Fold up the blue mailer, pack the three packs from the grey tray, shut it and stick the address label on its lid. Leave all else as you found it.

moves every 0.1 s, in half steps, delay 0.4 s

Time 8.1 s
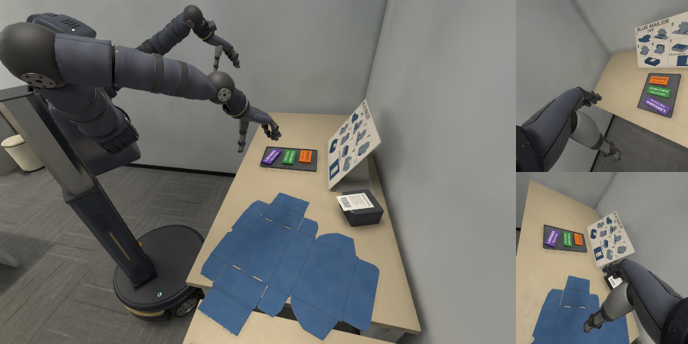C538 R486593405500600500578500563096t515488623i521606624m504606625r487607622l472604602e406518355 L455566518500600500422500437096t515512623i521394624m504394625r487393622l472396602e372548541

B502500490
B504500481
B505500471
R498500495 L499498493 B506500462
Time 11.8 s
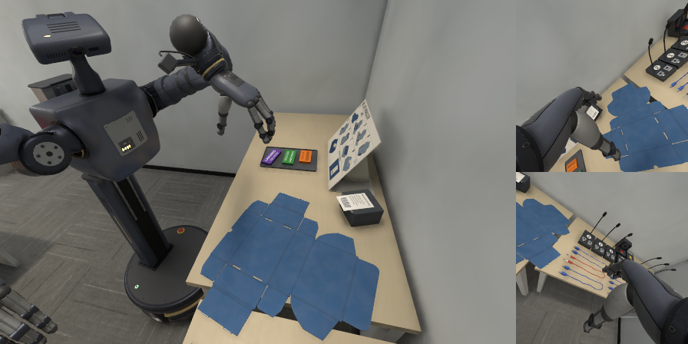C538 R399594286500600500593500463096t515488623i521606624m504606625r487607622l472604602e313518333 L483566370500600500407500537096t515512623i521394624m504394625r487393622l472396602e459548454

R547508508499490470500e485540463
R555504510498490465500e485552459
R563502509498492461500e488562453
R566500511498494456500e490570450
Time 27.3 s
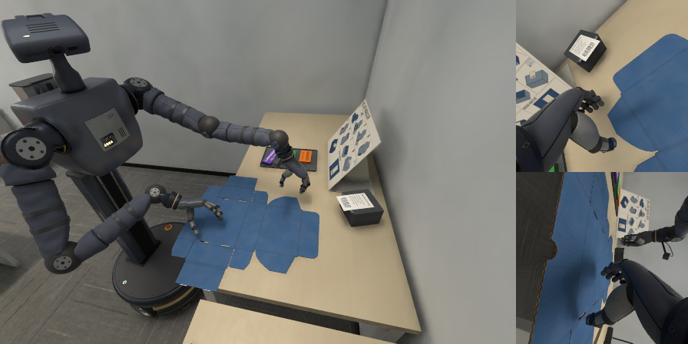C538 R437673393551565444577494563083t515498624i521596625m504596625r487596622l473593608e339652348 L520664430478597505405477522068t515495624i521412625m504412625r488412622l473411609e437611471

R500502500
R501514498 L500502500
R500530496 L504502497501500503500
R500530496 L505502496
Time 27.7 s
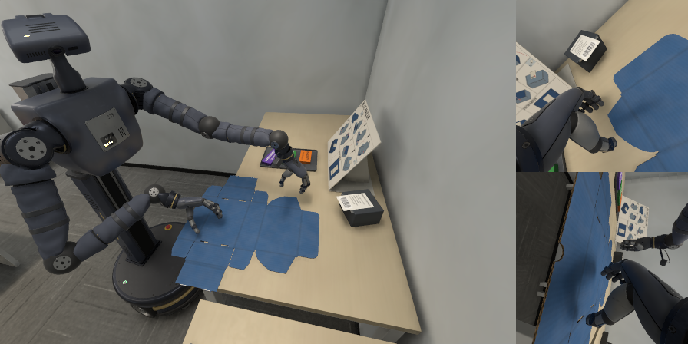C538 R437673394553564444576495565083t515498624i521596625m504596625r487596622l473593608e339652348 L521664430478598505405478522068t515495624i521412625m504412625r488412622l473411609e437612471

R501522498 L505500496
R497514501497500487500
R496510500495500475500
R494510499495500470500t504501501i501500500e463506506
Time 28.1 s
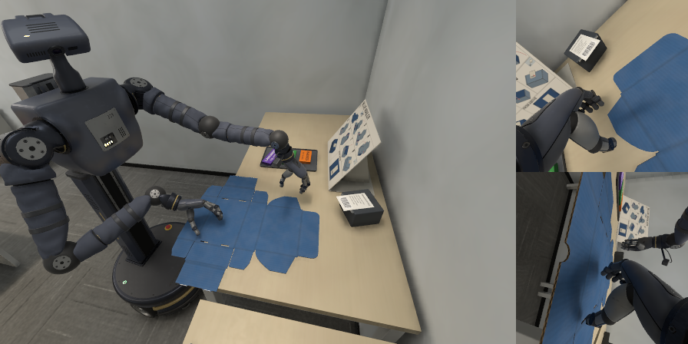C538 R437676394553564444576495565083t515498624i521596625m504596625r487596622l473593608e338652348 L521664430477597505405477522068t515495624i521412625m504412625r488412622l473411609e438610470

R495510497493500470500t506501501
R496510498494498468500t507501501
R496510498493498470500t508501501 L499502502501500503500
R498510499497498480500t509501501 L479500505503500511500
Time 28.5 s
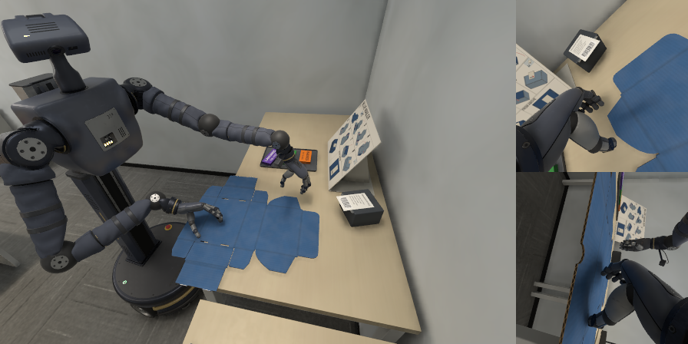C538 R437679394558557442575489565084t510497624i521596625m504596625r487596622l473593608e334653350 L521664429477597505405477522068t515495624i521412625m504412625r488412622l473411609e438608469

Rt509501501 L458498508504500518500
R501506498501500498500t511501500 L458486508503498515500
R502506496502500501500 L470474507503500508500
R505506496504500513500t507502501i500498500m500499500 L484478505
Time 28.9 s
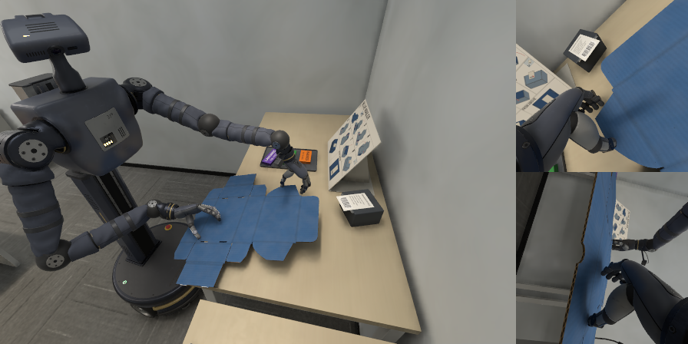C538 R436679394569539440571476566083t511498624i521596625m504596625r487596622l473593608e327655352 L521664430477597505405476522068t515495624i521412625m504412625r488412622l473411609e438608469

R506504496508500529500t504508502i501495501m500498500 L493492501
R509504496510500537500t504507501i501496501 L494490499499500502500i500502501
R509506496510502539500t504505501 L487478500i500503501
R509508496509502540500m500501500 L483470503
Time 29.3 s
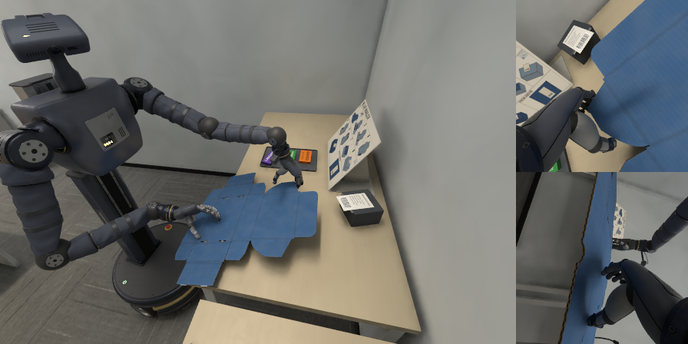C538 R436679394571537440570474566084t511497624i520596625m504596625r487596622l473593608e326655353 L513661431468594508408467521068t515495624i521411625m504412625r488412622l473411609e437614472

R507510495509500540500t503500500i503498500 L480468503i500504500
R505514494503500529500t502499500 L468456506
Rt502498500i504499501 L453442509e498516544
R500516496 L439440514i501501500e504510563
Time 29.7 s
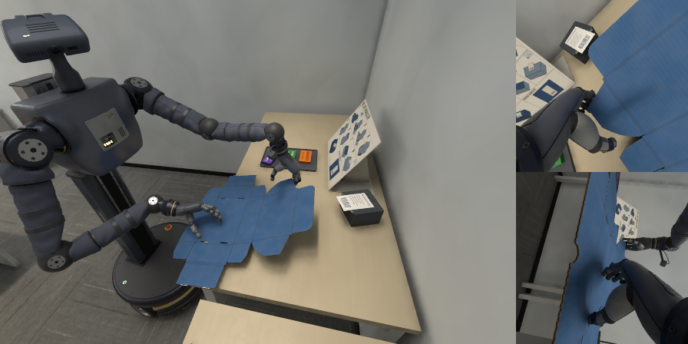C538 R437679394560555443574487565079t512501625i518596625m504594625r487596622l473593608e332654350 L510657432467594507408466521069t515495624i521410625m504412625r488412622l473411609e436616474

Ri504500501m500501500 L431448516e500512554
R500516496499502506500t502498500 L425458516e490522537
Rt502500500 L423462515e486524531
R498514495498502504500t503501500i504499500 L419470517499500497500i500502501e488518546
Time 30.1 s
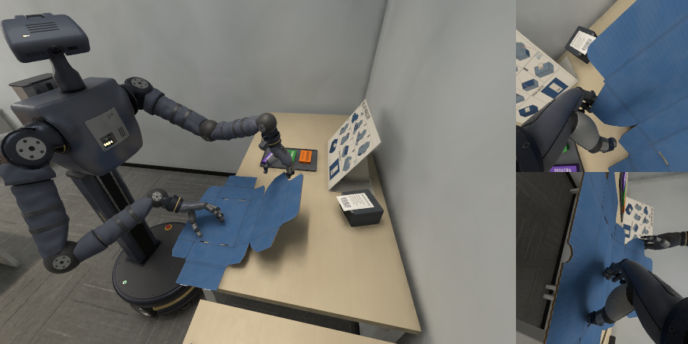C538 R437678394551567446575496566079t513501625i517595625m504595625r487596622l473594607e338652349 L503647434468594507408467521067t515495624i521413625m504412625r488412622l473411609e435620480

R498512495497502501500t503502500m500499500 L417478518498500495500e491508567
R500510496 L414488519497500492500e492500577
R500508496497500501500t503500500 L412498518497500492500e490494580
Rt503499500i504499501m500501500 L415508517498502490500i499504500e488492577
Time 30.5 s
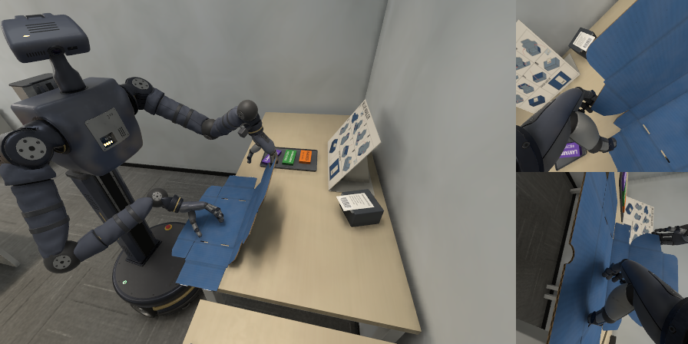C538 R437679394550568446576496565079t512501625i516595626m504595625r487596622l473594607e338652349 L486637438468594507408467521068t515495624i522411625m504412625r488412622l473411609e434624490

R499508497497500501500 L419518517498502490500e484490571
L423526515497500489500e483490568
Rt502498500 L427532516497500489500e482486562
Ri503500500 L431538516497500489500e482484558
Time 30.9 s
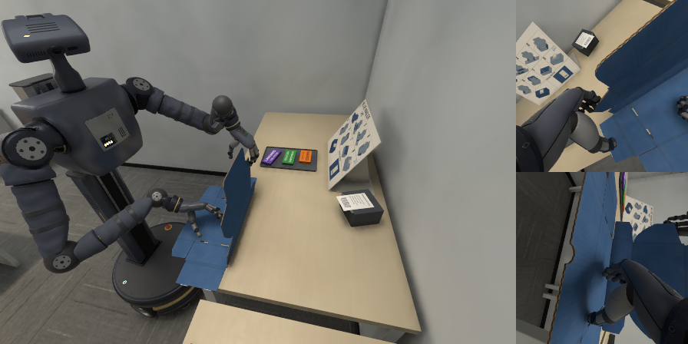C538 R437678394551566445576495565079t513501625i518596625m504595625r487596622l473594607e338653349 L467634442475597505406474521068t515495624i522411626m504412625r488412622l473411609e431625507

L437542513497500489500i500503499e480492548
L447542511497500492500e476506533
L465532507498502495500
L518494496i500501500
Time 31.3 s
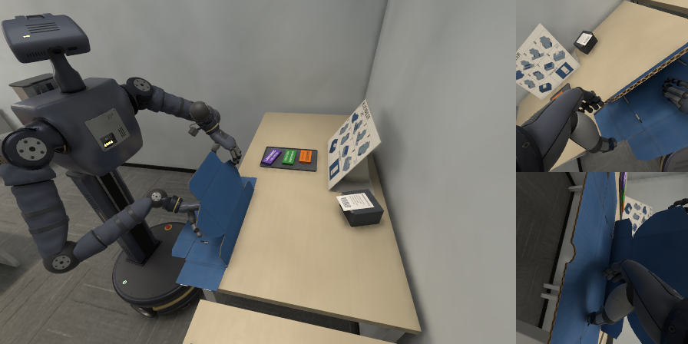C538 R437678394552565445576495565080t513501625i518595626m504596625r487596622l473594607e337653349 L450639446484599504404484522068t515495624i521412626m504412625r488412622l473411609e428623522

Rt502498500 L574454486500500500500
L610442487
L623456493i500500501
L627480506i500499500
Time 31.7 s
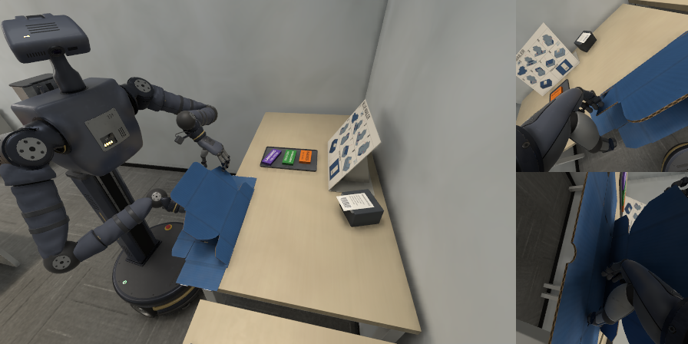C538 R437678394552565445576495565080t513500625i519596625m504596625r487596622l473594607e338653349 L439647448492600502403492522067t515495624i521413625m504412625r488412622l473411609e423623530

R499506497 L627504520i500499500
R499490497e508494493 L620536521
R499470497e514492489 L607558514
R500472500t501499500 L566548507
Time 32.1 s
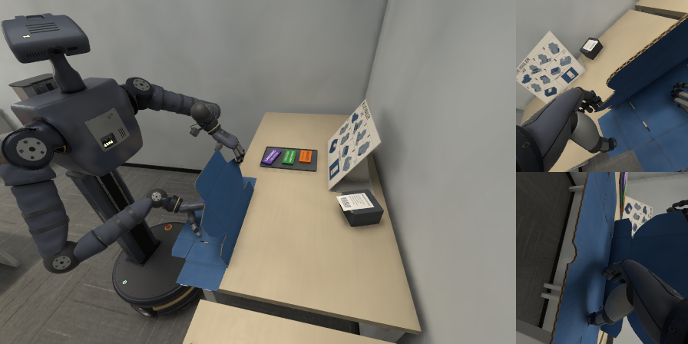C538 R437678394552566445576495565081t513500625i519596625m504596625r487596622l473594607e338653349 L460638446491600502403491522067t515495624i521413625m504412625r488412622l473411609e429617526

R500488500
Rt500499500
L497500501
R500500500501500503500t500503500i500497500m500497500r500497500l500496502 L500504500t500496500i500504500m500503500r500503500l500501500
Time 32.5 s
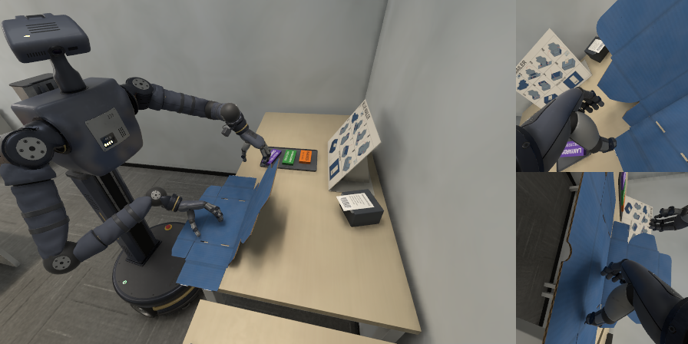C538 R437676393551566445576496565082t515499625i521596625m504596625r487596622l473594607e339652348 L485644449491600502403491522068t515495624i521413625m504412625r488412622l473411609e431616524

R512500499509492513500t500511500i500489500m500488500r500489500l500489502 L501516498495500502500t500494500i500506500m500505500r500505500l500503500
R521496497519482525500t500511500i500488500r500488500 L499530497489500503500t500494500m500505500r500505500l500502500
R526494498524476532500t500510500i500489500m500489500r500489500l499495500 L498536495487498503500t500495500i500504500m500505500r500505500l499499499
R528496498525474535500t500503500i500495500m500495500r500495500l499499500 L498538495487498503500t500496500m500501500l499500498
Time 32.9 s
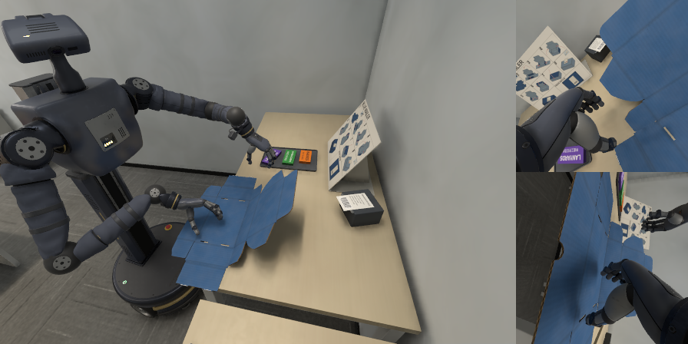C538 R437674393551566444576496565083t515498625i521596625m504596625r487596622l473594607e340652348 L488646450492600502403491522068t515495624i521413625m504412625r488412622l473411609e431616523

R528496498525476535500t500503500i500497500m500497500r500497500 L497538496487500504500t500487499i500507500m500503500
R528496498525476535500t500503500 L497538496487500504500t500498500i500502500m500501500l500499498
R527496500525476535500t500505500i500496500m500498500 L497538496487500504500t500502500i500499500l500499499
R530498499523476534500t500501500i500499500m500499500 L498538495487500504500
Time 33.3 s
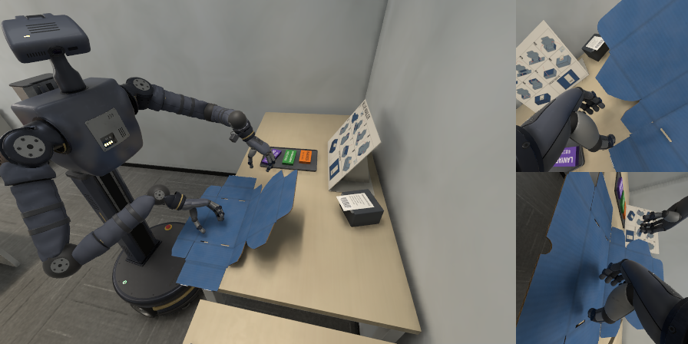C538 R441674394545579458568500573060t515509625i521583625m504584625r488584622l473583609e347646341 L488651449490599495403491522056t515489624i521419625m504417625r488417622l473417611e429619525

R529498501525476535500t500501500 L500538496487500504500l500501500
R526502502524476532500 L499538497487500504500
R517512502516484522500i500501500 L497538496487500504500
R508524502508494511500 L494538495489498503500
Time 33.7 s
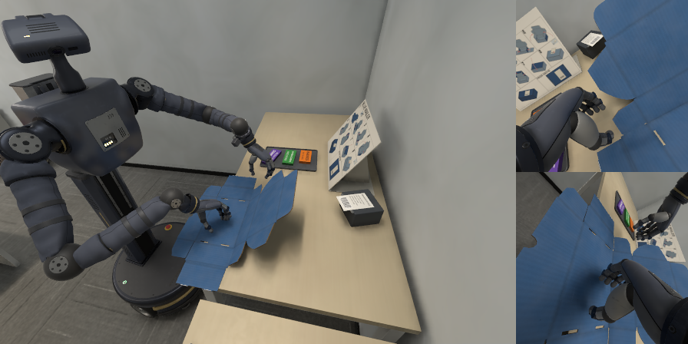C538 R446674394527594481553502585052t515513625i521580626m504580625r488581622l472583609e359637335 L487660447486598485403490523048t515483624i521422625m504419625r488419622l473416609e425623526

R502530501 L475534492493498501500
R498530499 L452530489497500496500
R496526498 L436506494503498490500
R496526498 L429480498505494482500
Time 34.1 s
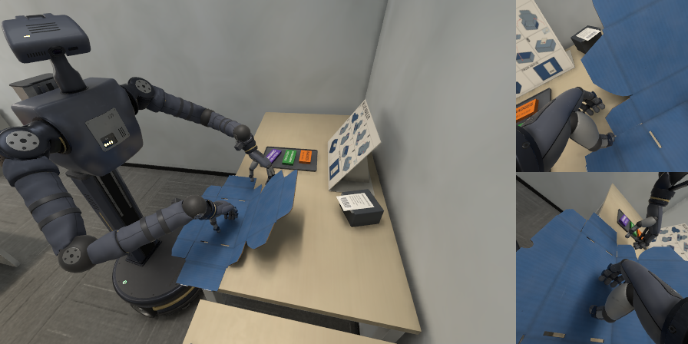C538 R451675395507600498538499592051t515514625i521580626m504580625r488581622l472583609e370632338 L487668446483595476404489524051t515486624i521420625m504419625r488419622l473417609e422627527

L429470482506494476500
L433474459506494474500
L450484436505494478500i501501500
L468494421503496481500
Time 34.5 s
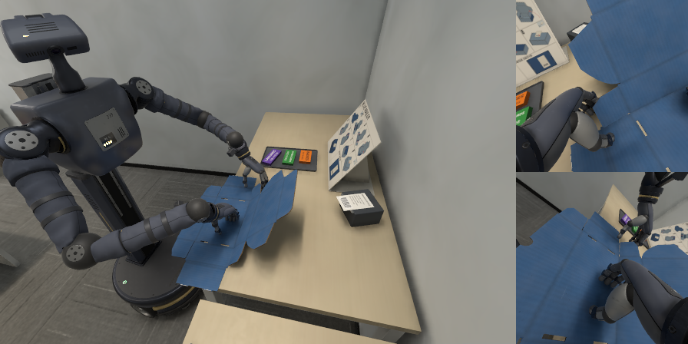C538 R452678395506600499538499593052t515513624i521580626m504580625r488581622l472583609e371632340 L478673444486595473403493523052t515486624i521419625m504419625r488419622l473417609e416630531

Rt500502500 L493510418500498482500
Ri499501500 L511526420498498486500
L523536438497498487500
L524530458498498490500
